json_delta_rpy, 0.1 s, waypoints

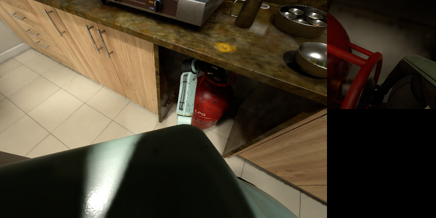R 517 559 619, 87 -29 -40, 32 95 0, 3, tips 20 38 149, 21 69 151, 8 53 90, -13 49 80. Base. Head 76 58. Camera 47 67 1129, 13 51 -85, 97 -24 0

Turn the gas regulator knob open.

{"arm": {"position": {"x": -0.2, "y": -0.9, "z": -1.4}, "rotation": {"roll": 0.0, "pitch": 0.0, "yaw": 2.3}, "grip": 0.00, "thumb": {"thumb_x": 5.2, "thumb_y": 41.6, "thumb_z": -19.5}, "index": {"index_x": 8.5, "index_y": -39.2, "index_z": -22.4}, "middle": {"middle_x": 0.0, "middle_y": -0.1, "middle_z": -6.5}, "ring": {"ring_x": 0.0, "ring_y": 0.1, "ring_z": -5.6}}, "base": {"forward": -0.1, "left": 0.0, "turn_left": 0.0}, "head": {"pan": -0.3, "tilt": -0.5}}
